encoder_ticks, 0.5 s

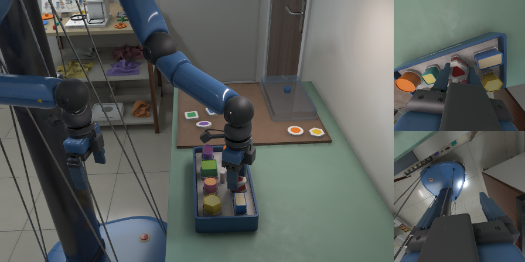R joints 4 -49 142 0 -93 -4, 150 -220 166, 0 0 -100, 0 -100 0, 94. L joints -35 30 54 0 -83 21, 508 -85 84, 0 0 -100, -25 -97 0, 44. Torso joints 812. Base. Camera 607 -883 793, -21 80 -56, 97 23 -3
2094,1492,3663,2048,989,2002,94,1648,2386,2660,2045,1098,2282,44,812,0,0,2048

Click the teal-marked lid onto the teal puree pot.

2095,1491,3663,2048,990,2001,94,1648,2384,2658,2045,1101,2282,59,812,0,0,2048
